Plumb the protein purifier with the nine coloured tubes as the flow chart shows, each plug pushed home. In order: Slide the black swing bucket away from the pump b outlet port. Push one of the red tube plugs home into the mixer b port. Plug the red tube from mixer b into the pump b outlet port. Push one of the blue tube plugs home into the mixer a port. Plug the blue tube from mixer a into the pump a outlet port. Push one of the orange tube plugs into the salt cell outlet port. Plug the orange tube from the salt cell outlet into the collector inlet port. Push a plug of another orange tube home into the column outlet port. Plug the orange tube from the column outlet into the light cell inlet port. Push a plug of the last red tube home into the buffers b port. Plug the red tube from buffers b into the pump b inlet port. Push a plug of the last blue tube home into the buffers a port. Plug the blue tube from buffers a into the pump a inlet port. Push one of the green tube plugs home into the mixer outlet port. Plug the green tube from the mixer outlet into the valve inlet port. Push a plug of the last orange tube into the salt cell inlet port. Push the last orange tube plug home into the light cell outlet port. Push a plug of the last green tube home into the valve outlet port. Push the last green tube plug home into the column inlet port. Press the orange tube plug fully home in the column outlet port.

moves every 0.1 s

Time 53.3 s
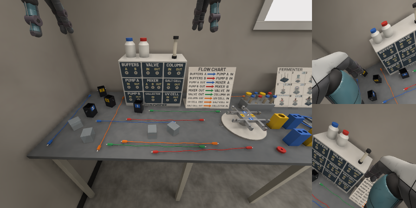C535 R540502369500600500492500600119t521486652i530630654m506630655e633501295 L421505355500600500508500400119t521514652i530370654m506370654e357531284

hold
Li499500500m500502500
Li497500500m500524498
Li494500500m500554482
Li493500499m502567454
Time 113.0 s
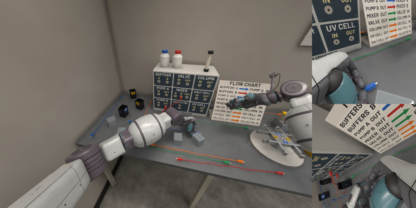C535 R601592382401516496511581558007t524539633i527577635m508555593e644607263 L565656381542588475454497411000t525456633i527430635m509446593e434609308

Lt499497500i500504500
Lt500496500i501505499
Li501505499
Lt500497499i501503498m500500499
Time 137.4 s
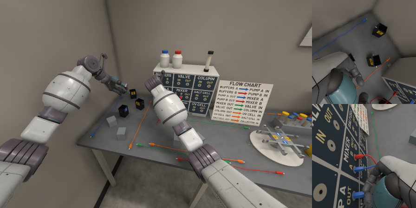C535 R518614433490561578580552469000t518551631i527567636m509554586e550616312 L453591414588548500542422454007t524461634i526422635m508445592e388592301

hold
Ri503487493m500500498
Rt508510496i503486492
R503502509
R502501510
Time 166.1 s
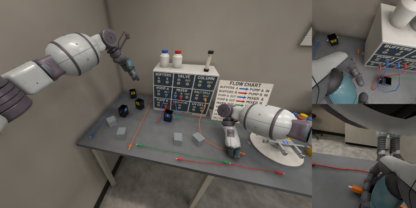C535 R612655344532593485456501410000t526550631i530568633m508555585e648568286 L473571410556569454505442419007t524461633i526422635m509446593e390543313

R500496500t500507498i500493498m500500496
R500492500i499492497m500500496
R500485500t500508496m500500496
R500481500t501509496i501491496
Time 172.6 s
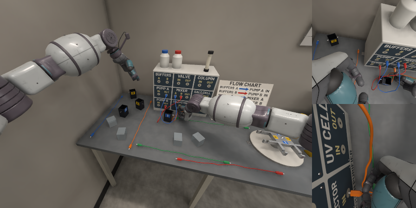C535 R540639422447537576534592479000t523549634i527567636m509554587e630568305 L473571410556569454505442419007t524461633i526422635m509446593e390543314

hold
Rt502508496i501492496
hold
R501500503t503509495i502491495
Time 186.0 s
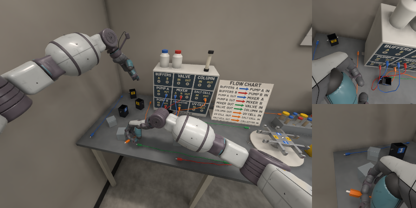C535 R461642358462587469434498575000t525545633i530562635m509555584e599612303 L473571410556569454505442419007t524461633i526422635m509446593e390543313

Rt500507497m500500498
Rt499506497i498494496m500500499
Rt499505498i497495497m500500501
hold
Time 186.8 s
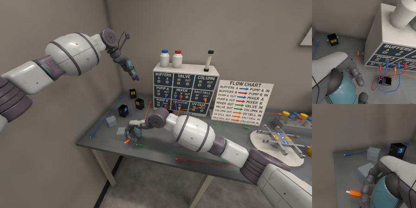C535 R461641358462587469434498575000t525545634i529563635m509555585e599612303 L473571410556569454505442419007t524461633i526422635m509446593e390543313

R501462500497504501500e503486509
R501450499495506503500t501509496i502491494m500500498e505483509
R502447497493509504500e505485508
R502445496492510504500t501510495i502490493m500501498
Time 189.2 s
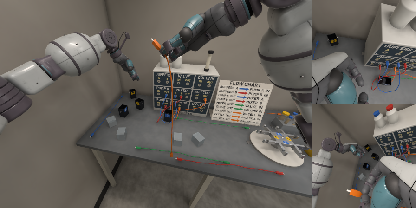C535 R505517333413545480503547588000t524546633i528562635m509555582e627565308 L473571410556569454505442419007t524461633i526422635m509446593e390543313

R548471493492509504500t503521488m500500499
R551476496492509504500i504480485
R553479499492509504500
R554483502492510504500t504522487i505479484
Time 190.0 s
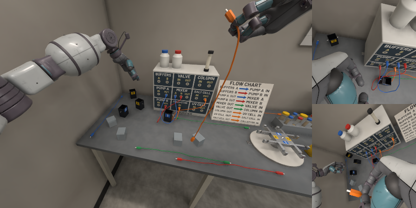C535 R550503336405532497520567572000t524546633i528562635m509555580e653558281 L473571410556569454505442419007t524461633i526422635m509446593e390543313

R555501511493510504500t504524485i505478482
R555504512492510503500t504523486i505479483
R553505514492510503500t503519489i504482487m500501499
R552508515492510503500t502517491i503484489
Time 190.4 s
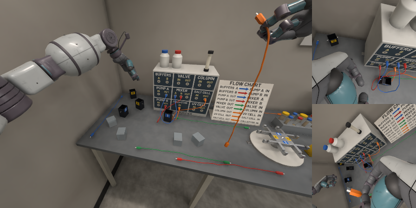C535 R573504342404527508526576560000t524546634i528563635m509556579e662557265 L473571410556569454505442419007t524461633i526422635m509446593e390543313

R551511516492510504500t503519489i504482487
R550514518493510504500
R548518521493510503500t502516491i503484489m500500499
R543524523492510503500t502514493i503487491e506498481
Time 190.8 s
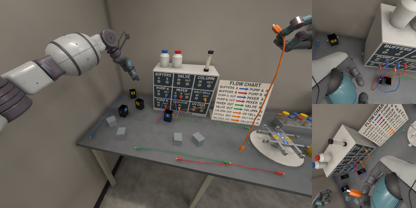C535 R594510351404523519529583547000t524546634i528563636m509556578e668555251 L473571410556569454505442419007t524461633i526422635m509446593e390543314

R537530526492510503500t502515492i503486490e504503485
R528536529492511503500t503517490i504484488e502506491
R518541530492511503500t503519489i504482487m500500501
R507545530492510503500t504522487i505480485
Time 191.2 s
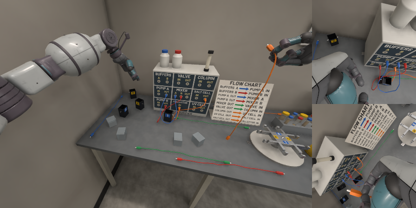C535 R605526363407520530530590532000t524546634i528563635m509556578e668557247 L473571410556569454505442419007t524461633i526422635m509446593e390543313

R498546529493510503500t504524486i505478483
R489546528493511503500t504525485i505477482
R483546526492511503500
R478545524492511504500
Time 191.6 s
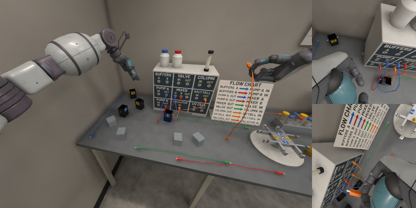C535 R600545375411519541529594518000t524546634i528563635m509556578e667564251 L473571410556569454505442419007t524461633i526422635m509446593e390542313

R475545523492510504500
R474544523493510503500
R474543523493510503500t504523486i505479483
R474543522492511503500t504524485i505478482
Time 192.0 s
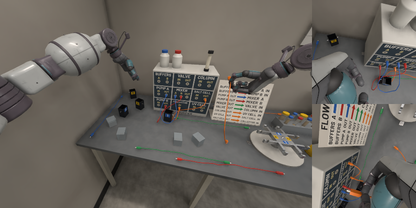C535 R589564385417520552525597503000t524546634i528563635m509556578e662573258 L473571410556569454505442419007t524461633i526422635m509446593e390542313

R474544522492511503500i505477482
R474543523492510504500
R475542524493510504500
R479537526493509503500
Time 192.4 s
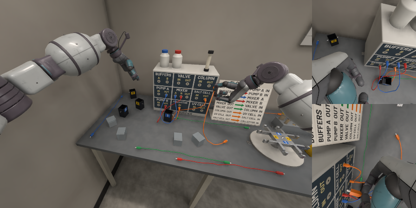C535 R579582396424522561519598489000t524546634i528563635m509556578e654584267 L473571410556569454505442419007t524461633i526422635m509446593e390542313

R485530528494508502500
R493518527496506501500
R499508523498503501500
R503501518
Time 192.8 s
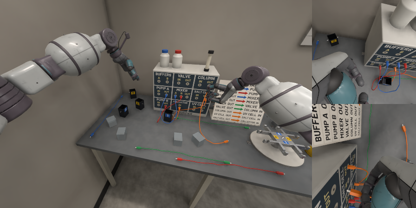C535 R577589407427523565515597482000t524546634i528563635m509556578e647589276 L473571410556569454505442419007t524461633i526422635m509446593e390542313

R504500513t504523486i505479483
R502500507t503519489i504482487m500500498
Rt502515491i503485489m500500497
Rt502512494i503488492m500500498
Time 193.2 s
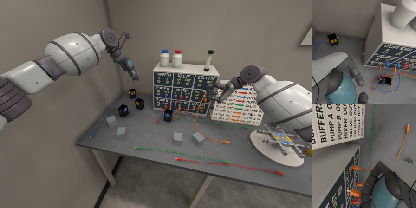C535 R578589410427523565515597482000t524546634i528563636m509557576e644589279 L473571410556569454505442419007t524461633i526422635m509446593e390542313

Rm500500501
hold
hold
hold
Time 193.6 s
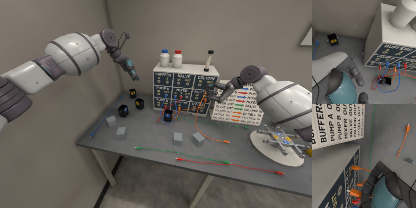C535 R578589410428523565515597483000t524546634i528563636m509557578e645589279 L473571410556569454505442419007t524461633i526422635m509446593e390542313

hold
hold
hold
hold
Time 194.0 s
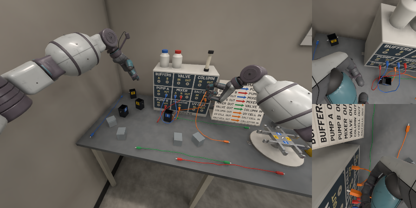C535 R578589410428523565515597483000t524546634i528563636m509557578e645589279 L473571410556569454505442419007t524461633i526422635m509446593e390543313

Rm500499501
hold
hold
hold
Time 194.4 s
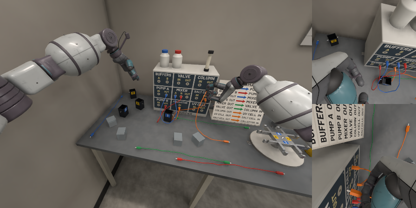C535 R578589410428523565515597483000t524546634i528563636m509556579e645589279 L473571410556569454505442419007t524461633i526422635m509446593e390543313

hold
hold
hold
hold
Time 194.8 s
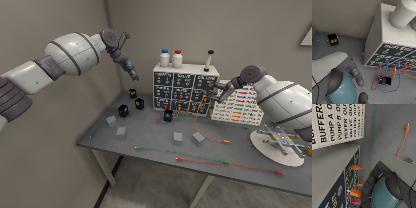C535 R578589410428523565515597483000t524546634i528563636m509556579e645589279 L473571410556569454505442419007t524461633i526422635m509446593e390543313

hold
hold
hold
hold
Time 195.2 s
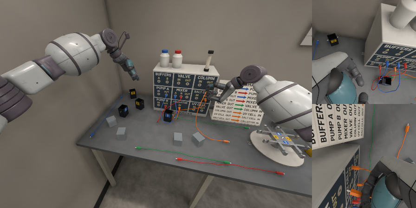C535 R578589410428523565515597483000t524546634i528563636m509556579e645589279 L473571410556569454505442419007t524461633i526422635m509446593e390542313

hold
hold
hold
hold
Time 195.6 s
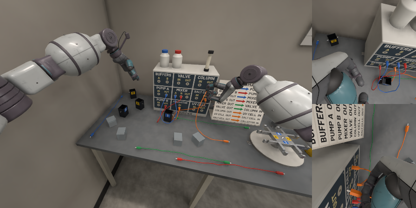C535 R578589410428523565515597483000t524546634i528563636m509556579e645589279 L473571410556569454505442419007t524461633i526422635m509446593e390542313

hold
hold
hold
hold
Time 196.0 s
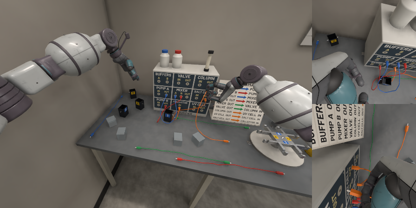C535 R578589410428523565515597483000t524546634i528563636m509556579e645589279 L473571410556569454505442419007t524461633i526422635m509446593e390542313

hold
hold
hold
hold
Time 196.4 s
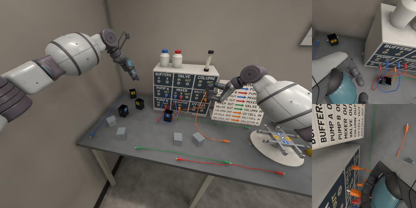C535 R578589410428523565515597483000t524546634i528563636m509556579e645589279 L473571410556569454505442419007t524461633i526422635m509446593e390543313

R504495502
R507491503
R506493504
R502498503
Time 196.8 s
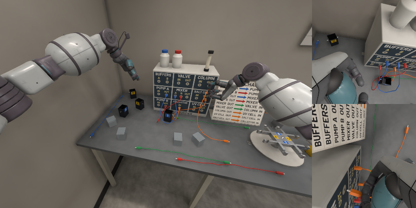C535 R580586411427523565515597483000t524546634i528563636m509556579e644588280 L473571410556569454505442419007t524461633i526422635m509446593e390542313

R501500504
R501500504
R501500504
R501500504
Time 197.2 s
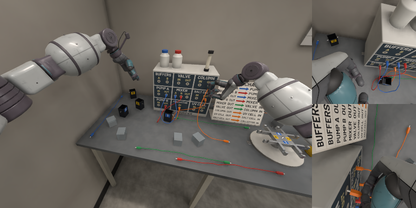C535 R580586413428523565515597482000t524546634i528563636m509556579e644588281 L473571410556569454505442419007t524461633i526422635m509446593e390543313

hold
R502500501t502514493i503487491
R504500500t503516491i504485489
R506500499t503519489i504483487
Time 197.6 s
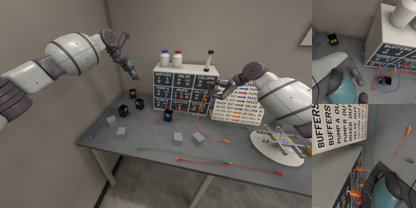C535 R581586413428523565515597483000t524546634i528563636m509556579e644588281 L473571410556569454505442419007t524461633i526422635m509446593e390543313

R507500500t503521488i504481486
R507500501t504523486i505479483
R505500501t504525484i505477481
hold
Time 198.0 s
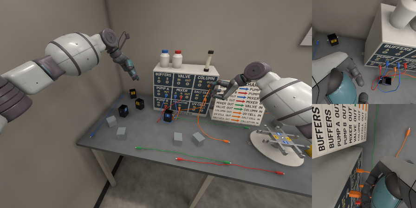C535 R583586412427523565515597483000t524546634i528563636m509556579e645588280 L473571410556569454505442419007t524461633i526422635m509446593e390543314

hold
R502500505
R502500508
R503501510
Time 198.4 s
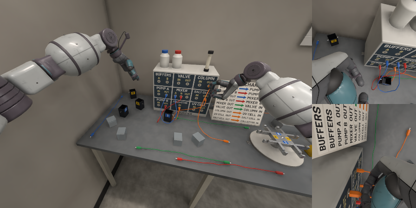C535 R583586413427523565515597483000t524546634i528563635m509556579e644588281 L473571410556569454505442419007t524461633i526422635m509446593e390543314

R503501512
R503501513i505477482
R504501513
hold
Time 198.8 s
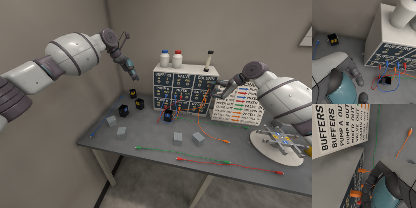C535 R583586416427523565515597482000t523547633i528563635m509556579e643588284 L473570410556569454505442419007t524461633i526422635m509446593e390543314

R505500511500501500500
hold
hold
R502500505
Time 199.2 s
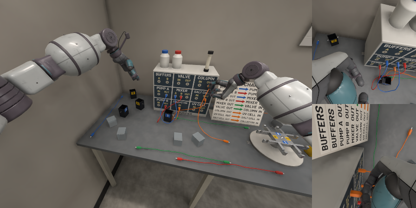C535 R583586415428523565516597482000t524547633i528563635m509556579e643588284 L473570410556569454505442419007t524461633i526422635m509446593e390543314

R500500500t505523485
R499500500t503517489i503485488m500500503
Rt501503496i500501496m500500507
R500500501t500493500i498513500m500497511
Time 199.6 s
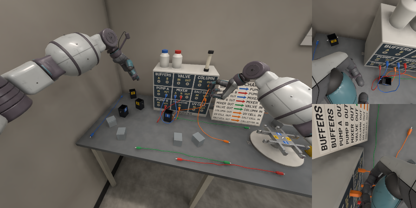C535 R582586414428523565515597482000t524547632i528565634m509555583e643588282 L473571410556569454505442419007t524461633i526422635m509446593e390543314

Rt500491501i497515501m499499510
Rt501490502i498515502m499500508
Ri499505501m500500503
Rt500499500m500500502
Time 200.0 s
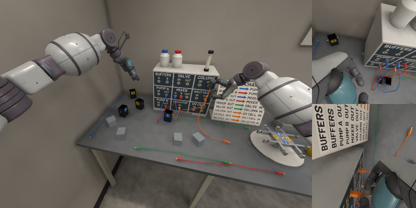C535 R582586414428523565515597482009t524538633i526580635m508554593e643588282 L473571410556569454505442419007t524461633i526422635m509446593e390543313

Rt500501500i500498500
Rt500502500
Rm500501500
hold
R501500499
R505499498e504495497
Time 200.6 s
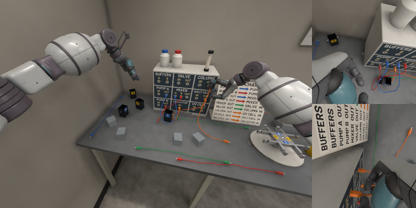C535 R583586414428523565515597482007t524539633i526578636m508554593e643588282 L473571410556569454505442419007t524461633i526422635m509446593e390542313

R510497496
R514495486
R516495475500499500500
R523494465502496498500
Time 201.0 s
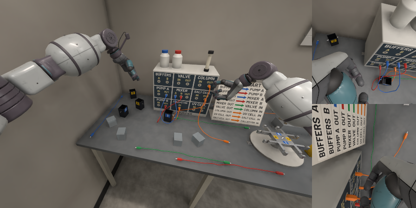C535 R588585408428523565516597482007t524539633i526578636m508555593e648586276 L473572410556569454505442419007t524461633i526422635m509446593e390543313

R530495460504493497500
R539499462506490496500
R545504468507488495500
R549508473507487495500
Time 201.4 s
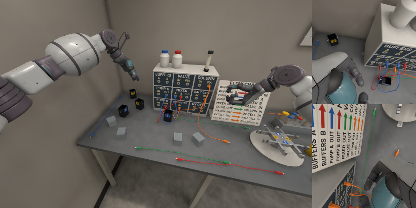C535 R603584393421523557523597493007t524539633i526578636m508555593e660579257 L473571410556569454505442419007t524461633i526422635m509446593e390543314

R550509476508487495500
R551510476508487495500
R550509476507487494500 L500498500
R549508476507487494500 L503488498501500500500
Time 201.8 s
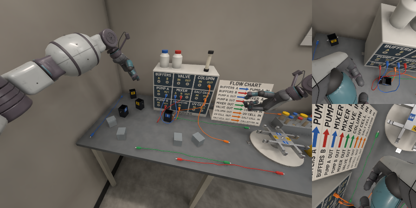C535 R623588382413524544531595509007t524539633i526578636m508555593e667570242 L473571410556569454505442419007t524461633i526422635m509446593e390543313

R548508476507488494500 L508480495
R543508478506490495500 L523483486503502501500
R534507483505491496500 L538493477504503500500
R519504491503495498500 L546501472505503500500e497503498
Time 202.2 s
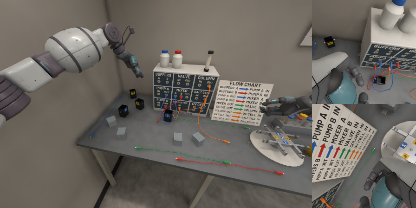C535 R641591373409527532535591523007t524539633i526578636m508555593e670566234 L482565405555571456503445416007t524461633i526422635m509446593e390541314

R506502497 L545505472505503500500e498500499
L544505472505503500500
R499500500 L544506472505503499500
L546505473505503499500
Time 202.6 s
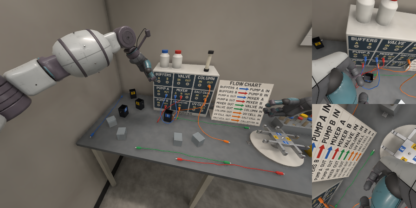C535 R643592372409527532535591524007t524539633i526578636m508555593e670566233 L501567393553574460500452412007t524461633i526422635m509446593e390542314

L546507473505503500500
L546509474505503500500e512502506
L546511475504503499500e516501508
L546512475504503499500e517503508
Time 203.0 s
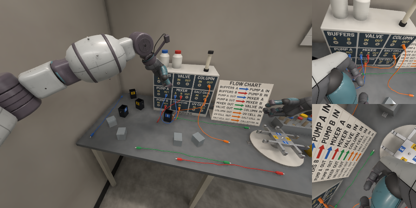C535 R643592372409527532535591524007t524539633i526578636m508555593e670566233 L521571382551577463496459409007t524461633i526422635m509446593e396543317

L546514476505503500500e520505509
L546515478505503500500e523505510
L546517479505503500500e525506510
L546519480505503499500e525508509
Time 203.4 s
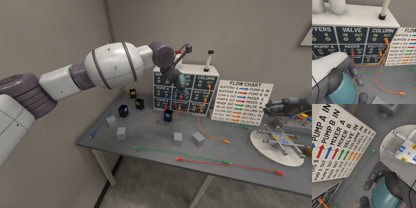C535 R643592372409527532535591524007t524539633i526578636m508555593e670566233 L538576373550580466492465407007t524461633i526422635m509446593e406545321

L546520481505503499500e528508509
L545522482505503500500e530509509
L545523483506503500500e533510509
L544525484506503500500e531513507
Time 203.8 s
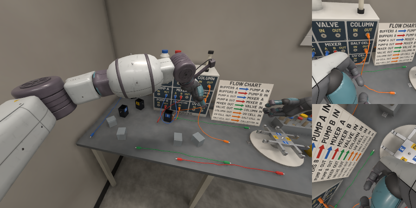C535 R643592372409527532535591524007t524539633i526578636m508555593e670566233 L560587365548582470487473405007t524461633i526422635m509446593e419548325

L544526486505502499500e533513506
L543529488505502499500e534513505
L542531490505503500500e535516504
L540534493506503500500e534519502
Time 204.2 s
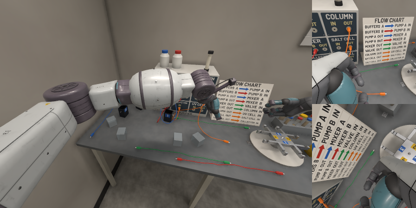C535 R643592372409527532535591524007t524539633i526578636m508555593e670566233 L579599359547584474482480404007t524461633i526422635m509446593e434554327

L537537497506502499500e532521500
L533541501506502499500e530521499
L528544506505503500500e527524497
L523546512505503500500e523527495
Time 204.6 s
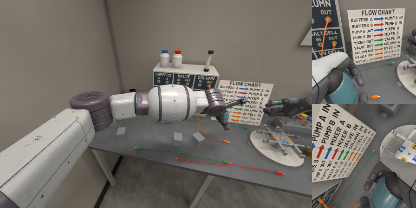C535 R643592372409527532535591524007t524539633i526578636m508555593e670566233 L593616360546586478478488403007t524461633i526422635m509446593e447563327

L518548514506502499500e520529494
L514548513506502499500e515542489
L510546511505502499500e513543488
L506539507503501499500
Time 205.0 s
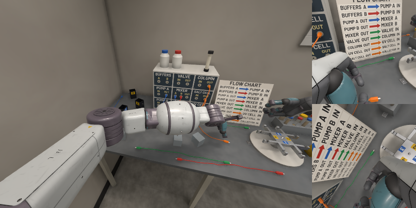C535 R643592372409527532535591524007t524539633i526578636m508555593e670566233 L600636364546587482473495404007t524461633i526422635m509446593e455578323

L501533504502500500500
L500524502
L499518501
L499510500
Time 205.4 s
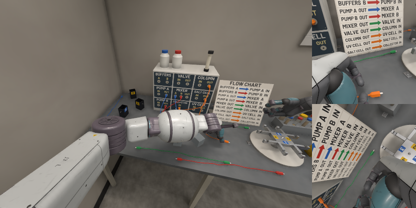C535 R643592372409527532535591524007t524539633i526578636m508555593e670566233 L601647365545588484473496404007t524461633i526422635m509446593e457585320

hold
hold
hold
L507509499e508511495
